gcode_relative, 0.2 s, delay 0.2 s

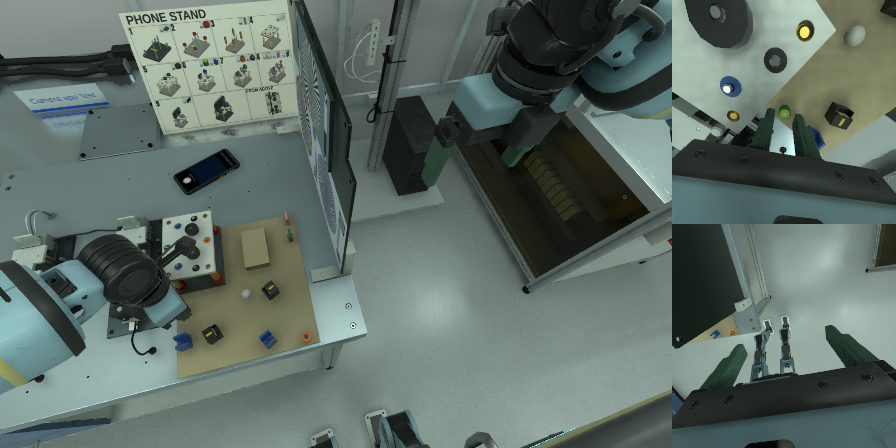R 393 -179 348, 0 0 -100, 0 -100 0, 110. L 429 299 40, 0 0 -100, -89 -46 0, 26. Base. Camera 195 80 655, 46 -18 -87, -30 -95 4

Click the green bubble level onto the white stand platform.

T2 G91 G1 X-0.5 Y-0.8 Z-4.1
